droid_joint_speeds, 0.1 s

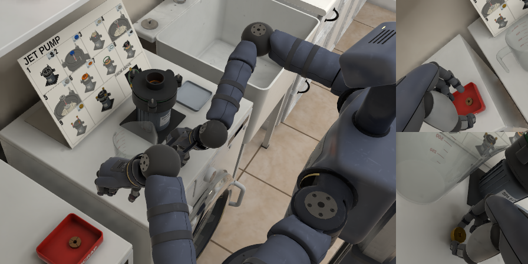R joints 91 6 -111 105 52 -88 122, 475 39 16, 0 0 -100, 97 -26 0, 12, tips 15 26 124, 15 63 125, 6 44 74, -10 40 66, -22 39 59. L joints 88 80 -69 127 74 -80 47, 462 322 216, 0 0 -100, -100 0 0, 25, tips 14 -19 125, 15 -74 125, 7 -43 74, -10 -40 66, -22 -39 60. Torso joints 672. Base. Camera 118 760 1059, 26 -61 -75, -87 -49 11

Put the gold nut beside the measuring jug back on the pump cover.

[0.00, 0.00, 0.00, 0.00, 0.00, 0.00, 0.00, 1.00, 0.005, 0.028, -0.007, 0.006, -0.021, -0.007, 0.000, 0.000, 0.000, 0.000, 0.000, 0.000, 0.000, 0.000, 0.000, 0.00, 0.00, 0.00, 0.00, 0.00, 0.00, 0.00, 0.73, 0.000, 0.000, 0.000, 0.000, 0.000, 0.000, 0.000, 0.000, 0.000, 0.000, 0.000, 0.000, 0.000, 0.000, 0.000, 0.000, 0.000, 0.000, 0.00]
